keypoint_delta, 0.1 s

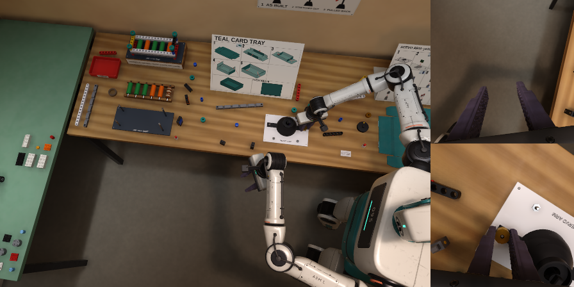R 372 1498 555, 0 100 0, -97 0 -26, 23. L 71 1299 249, -33 94 -9, -27 0 96, 50. Base. Camera 1524, -4 95 30, 100 4 0

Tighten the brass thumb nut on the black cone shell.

R500501500491500484509500517 L500500500 B500500500
